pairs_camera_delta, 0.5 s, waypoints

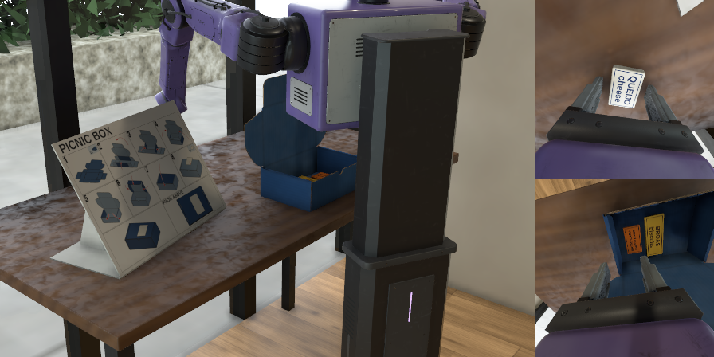R 189 -165 1844, -1 94 35, -65 26 -72, 54. L -262 -11 1909, 0 94 35, -95 10 -29, 74. Base. Camera 671, 0 -94 -35

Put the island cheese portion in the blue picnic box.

R: position x=+0 y=+0 z=+0 | L: position x=-1 y=+1 z=+1 rotation rx=+0.1 ry=+0.0 rz=+0.1 grip=-37 | base forward=+0 left=+0 turn_left=+0.0
